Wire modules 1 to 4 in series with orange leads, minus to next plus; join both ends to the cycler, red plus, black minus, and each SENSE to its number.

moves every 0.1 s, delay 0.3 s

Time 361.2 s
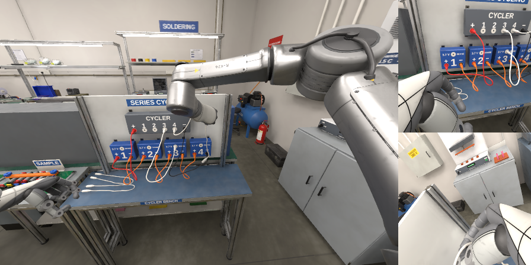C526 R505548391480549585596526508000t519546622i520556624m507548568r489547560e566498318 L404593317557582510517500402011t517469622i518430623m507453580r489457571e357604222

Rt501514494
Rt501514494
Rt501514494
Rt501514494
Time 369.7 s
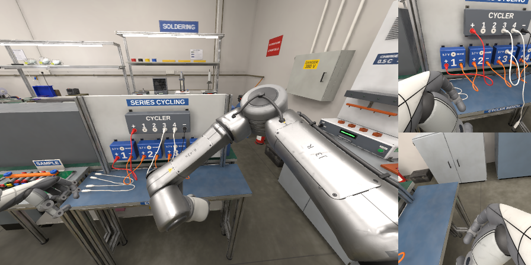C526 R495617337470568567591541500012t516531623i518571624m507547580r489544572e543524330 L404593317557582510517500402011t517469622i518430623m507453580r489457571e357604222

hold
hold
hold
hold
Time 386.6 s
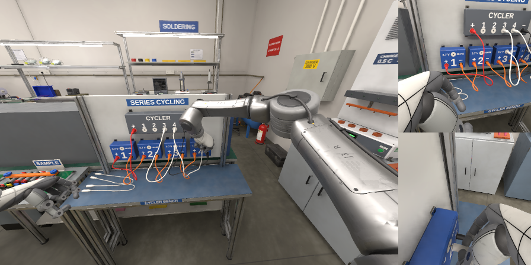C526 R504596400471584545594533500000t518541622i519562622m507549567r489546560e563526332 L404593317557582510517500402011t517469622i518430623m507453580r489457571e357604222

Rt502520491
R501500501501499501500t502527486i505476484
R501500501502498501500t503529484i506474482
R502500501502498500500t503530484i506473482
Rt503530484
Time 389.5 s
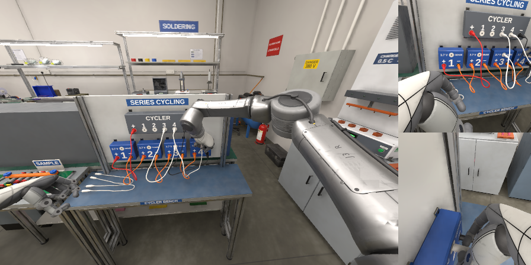C526 R504596401469583546594534502001t518539622i519564622m507549567r489546560e564526331 L405591317563577508515498401011t517469622i518430623m507453580r489457571e358606223

R508485474501492499500i499502502m500499509r500499507 L503493498499502494500
R507487467501487497500i500500501m500500506r500499506 L503493498500502494500
R506493463500484497500m500500505r500499505 L503492498500502493500
R504498461500483497500m499500502r500499503 L503492499499502493500
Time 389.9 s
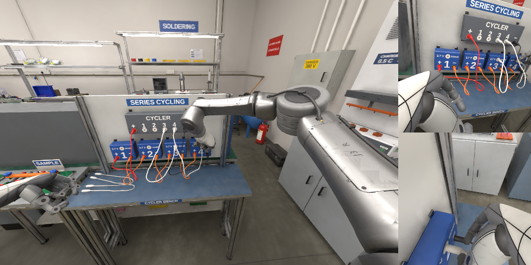C526 R505593396469583546594534504009t517533622i518570622m507548572r489545564e568523330 L406588316570572505512496401011t517469622i518430623m507453580r489457571e358607224

R503501461501483496500m499500502r500500502 L503493499499502494500
R502504460501483496500e514490492 L503494499500502494500
R501505461500483497500m500500501e512491493 L503493499500502494500
R501505461500484497500 L504493498499502494500
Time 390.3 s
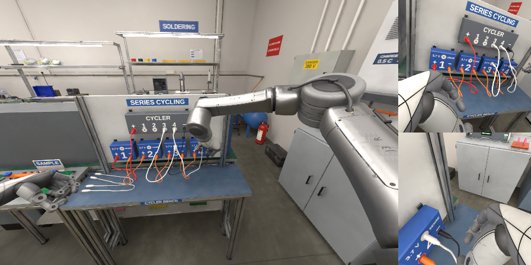C526 R507590381462583540592530525010t517532622i518570623m507547579r489543570e578516326 L407585316577564503508494401011t517469622i518430623m507453580r489457571e359608226

R501505461500483497500 L504493499499502494500
R501505461500483496500 L503493499499502493500
R501505461501483496500 L503493498500502494500
R501504463501484497500 L503494498500502495500
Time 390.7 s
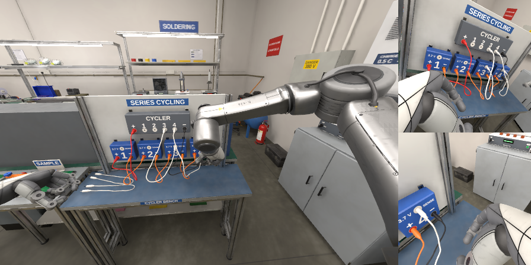C526 R507592364458585531584524548011t517532622i518570623m506547580r489544571e584512323 L408582316582557500505493400011t517469622i518430623m507453580r489457571e360610227

R501503464500486498500 L502495499500502496500
R502501472500491498500 L502496499500501497500
R502500486500496499500
hold
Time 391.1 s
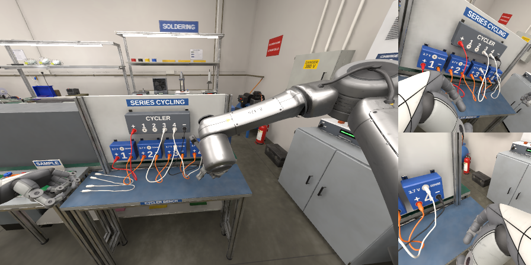C526 R507595345455587521568518571011t517532622i518570623m507547580r489544571e588510320 L409579316587548496500491400011t517469622i518430623m507453580r489457571e362613230

hold
hold
B500502500
B500508500
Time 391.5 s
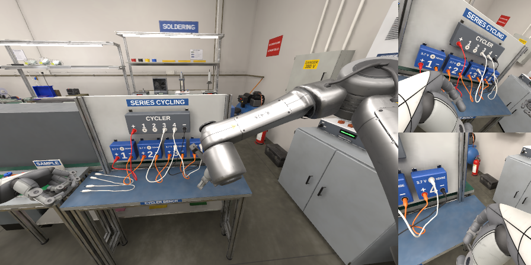C526 R507595339455587518564517575011t517532622i518570623m507547580r489544571e588509320 L410579316588546496500491400011t517469622i518430623m507453580r489457571e362613230

B500518500
B500529500
B500538500
B500546500
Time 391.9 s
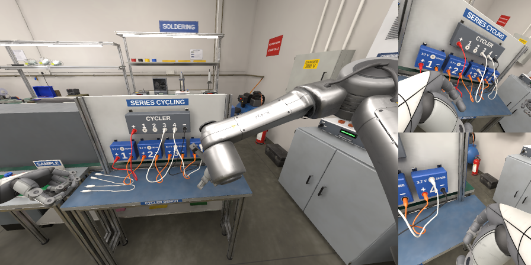C526 R507595339455587518564518575011t517532622i518570623m507547580r489544571e587509320 L409578315588547496500491400011t517469622i518430623m507453580r489457571e361613230

B499553499
B499558499
B500561500
B500563500
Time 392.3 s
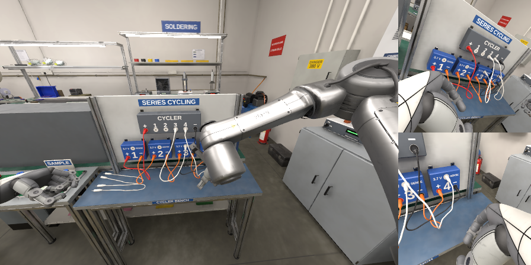C526 R507595339455587518564518575011t517532622i518570623m507547580r489544571e585509319 L409578316588547496500491400011t517469622i518430623m507453580r489457571e358613229

B500564500
B500563500
B500559500
B499554499
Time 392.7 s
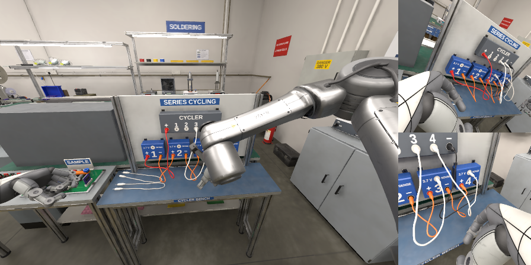C526 R507595339455588518564518575011t517532622i518570623m507547580r489544571e588509320 L409579316588547496500491400011t517469622i518430623m507453580r489457571e362613230

B499548499
B500541500
B500532500
B500522500
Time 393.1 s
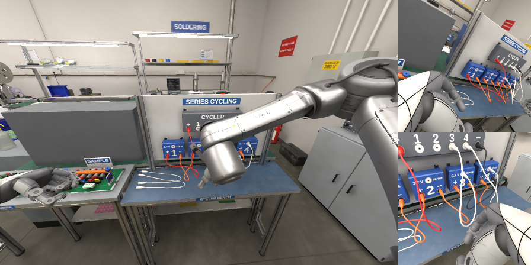C526 R508595339455588518564518574011t517532622i518570623m507547580r489544571e587509319 L410579316588546496500491400011t517469622i518430623m507453580r489457571e360613230

B500512500
hold
hold
hold
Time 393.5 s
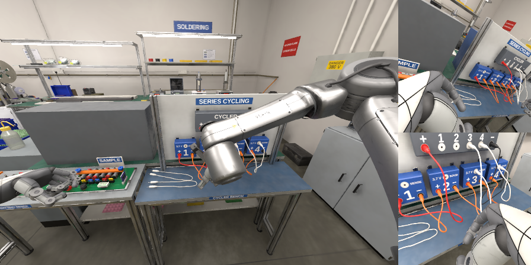C526 R508595339455588518564517574011t517532622i518570623m507547580r489544571e590509320 L410579316589546496500491400011t517469622i518430623m507453580r489457571e363613230

hold
hold
hold
hold
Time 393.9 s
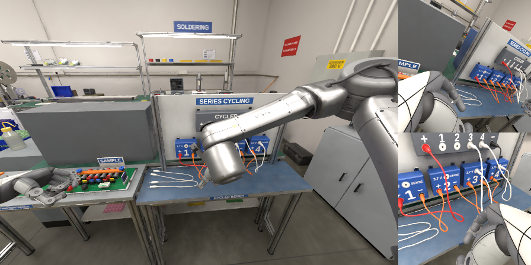C526 R507595339455587518564518574011t517532622i518570623m507547580r489544571e588509320 L410578316588547496500491400011t517469622i518430623m507453580r489457571e361613230

hold
R487508507501495500500
R472517516502489500500
R464521520503486499500
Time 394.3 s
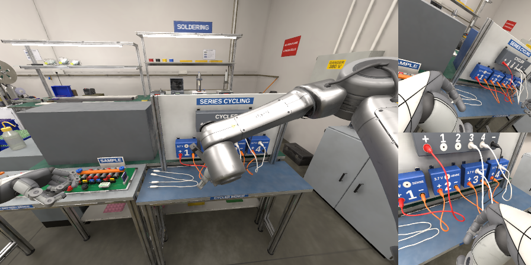C526 R507595339455588518564518575011t517532622i518570623m507547580r489544571e589509320 L410579316588547496500491400011t517469622i518430623m507453580r489457571e362613230

R461520520504485499500
R460519519504485500500e471516513
R459519518504485500500
R459518518504485500500
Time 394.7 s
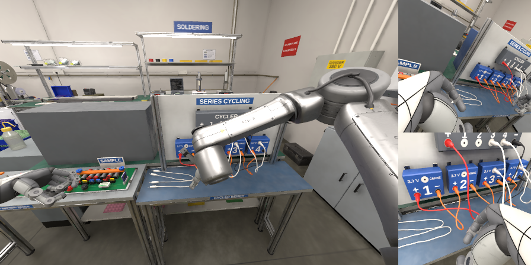C526 R497601345454588514554515583011t517532622i518570623m507547580r489544571e581515325 L409579316588547496500491400011t517469622i518430623m507453580r489457571e362613230

R459518519503484500500
R459519520503484500500
R459520520504485501500
R461521521504485501500
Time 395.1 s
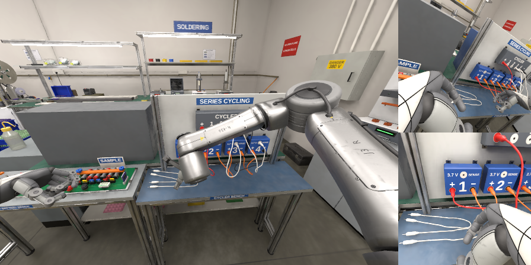C526 R476611355453588507531510594011t517532622i518570623m507547580r489544571e566524331 L410578315588547496500491400011t517469622i518430623m507453580r489457571e362613230

R464523522504485500500
R468526524504485500500 L501499499
R472529525504486501500e476529503
R481529524504488501500
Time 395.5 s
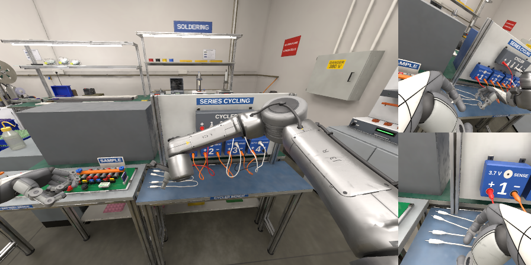C526 R461619362452588500512506599011t517532622i518570623m507547580r489544571e558532333 L410578315588547496500491400011t517469622i518430623m507453580r489457571e362613230

R490526520503490501500
R497515512502494501500
hold
hold
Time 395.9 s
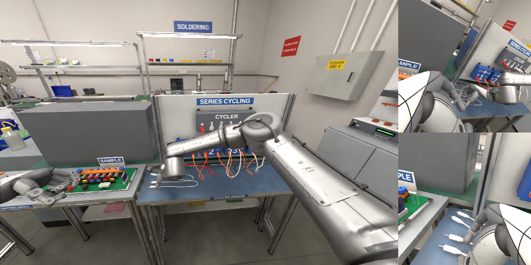C526 R448632373454588494491502600011t517532622i518570623m507547580r489544571e548544334 L410579315588547496500491400011t517469622i518430623m507453580r489457571e362613229

hold
R494507498
R488514498
R488515498
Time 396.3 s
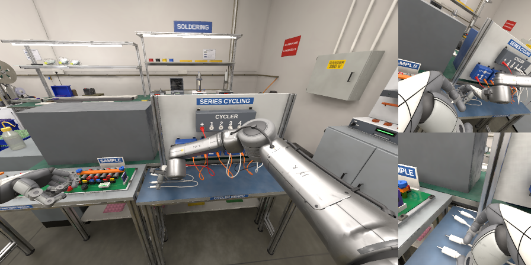C526 R447636376453588493485500599011t517532622i518570623m507547580r489544571e547547335 L410579315588547496500491400011t517469622i518430623m507453580r489457571e362613229

R492511497
R497506493
R500502491
R501504492
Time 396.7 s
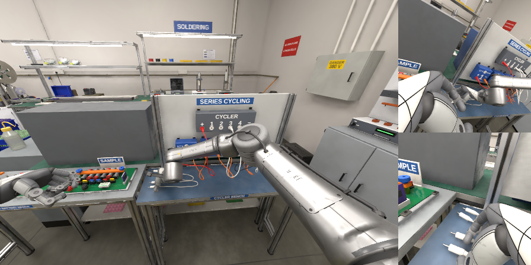C526 R443641376453588493485500599011t517532622i518570623m507547580r489544571e543552334 L410579315588547496500491400011t517469622i518430623m507453580r489457571e362613229

R501506495
Ri499500501
hold
Ri499502502
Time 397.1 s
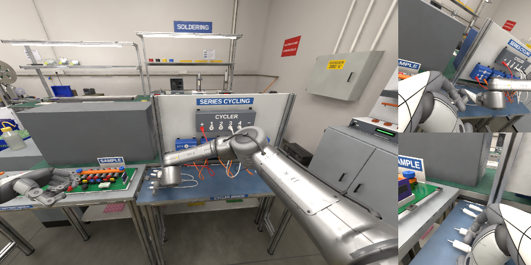C526 R442643374453588493486500599010t517532622i518569623m507547580r489544571e542554334 L410579315588547496500492400011t517469622i518430623m507453580r489457571e362613230

hold
R501504499i499503502
Rt500501500i499500501
Rt500504501i500496501
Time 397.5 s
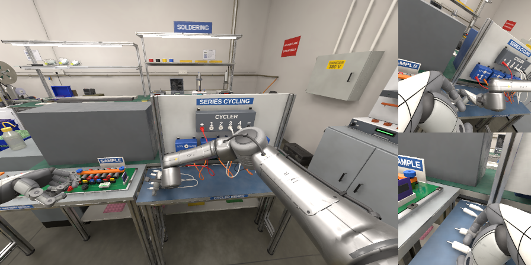C526 R442643373453588494486499599009t517532622i518567623m507547580r489544571e542554335 L410579316588547496500492400011t517469622i518430623m507453580r489457571e362613230

R501503499i500496500
Rt501504500i501495500
Rt501504500i501495500
Rt501504500
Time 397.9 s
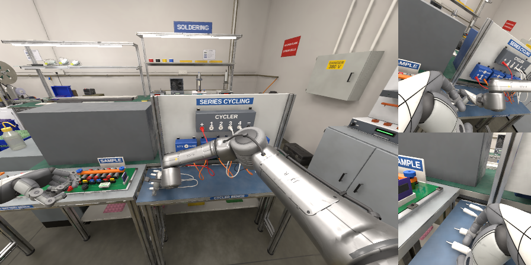C526 R442643373453588494486499599006t517534622i518565624m507547580r489544571e541554334 L410579316588547496500491400011t517469622i518430623m507453580r489457571e362613230

R500501498t500500501i499500500
R498501496t500504498i500495497m500500499r500500499
R495501494t501509497i502490495m500500496r500500497
R493501493t501512496i503487494
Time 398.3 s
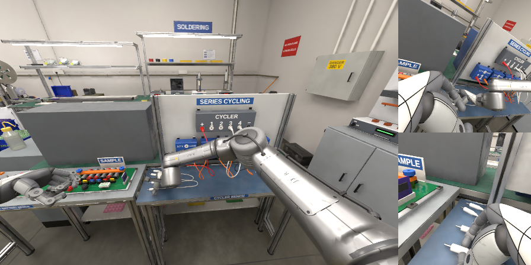C526 R442643373453588493486500599001t517537622i519562624m507547580r489544571e541554334 L410579316588547496500491400011t517469622i518430623m507453580r489457571e362613230

R493500494t501511496m500500497r500500497
Rt501511496i501488494m500500497r500500497
R499500498t500511496m500500497r500500497
Rt501511496m500500497r500500497
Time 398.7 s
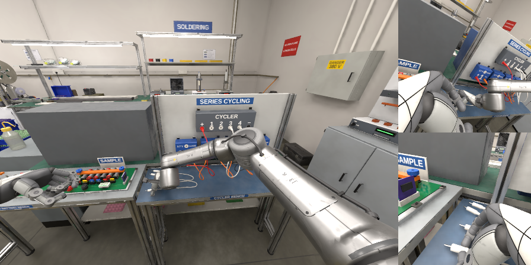C526 R440644371453588493485500599000t518538621i520560623m507547577r489544569e540554334 L410579315588547496500491400011t517469622i518430623m507453580r489457571e362613230

Rt501512496m500500497r500501497
Rt501509498i502491496r500500498
R501499499501500500500t500503499i500497499m500500501r500500501
Rt500499500i500501500
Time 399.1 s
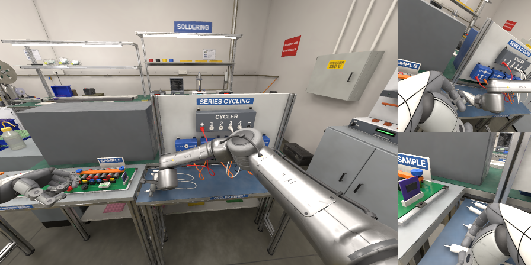C526 R439644371453588493485500599000t518538621i519560623m507547573r489544565e539555334 L410579315588547496500491400011t517469622i518430623m507453580r489457571e362613230

R501498499
Rt500499500
R501500499i500500499
R501502499t500497500i500503500
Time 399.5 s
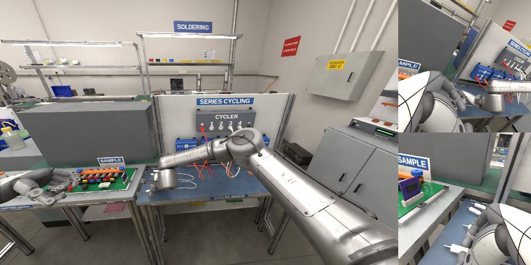C526 R439644371453588494485499599001t518537621i519561623m507547573r489544565e539554334 L410579315588547496500491400011t517469622i518430623m507453580r489457571e362613230

R501502499t499494500i499508500m500500502r500500502
Rt499493501i499509501m500499503r500499504
Rt498492502i498509501m500500505r500499505
Rt498492502m500500505
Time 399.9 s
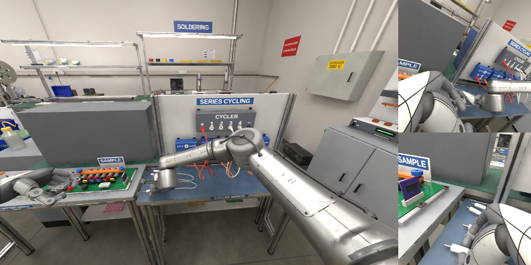C526 R439644371453588494485499599002t517536621i519563623m507547573r489544565e539555334 L410579315588547496500491400011t517469622i518430623m507453580r489457571e362613230

Rt499497501i499502501r500500502
R501505499t500502501i500497501
R501507499
Ri500497501
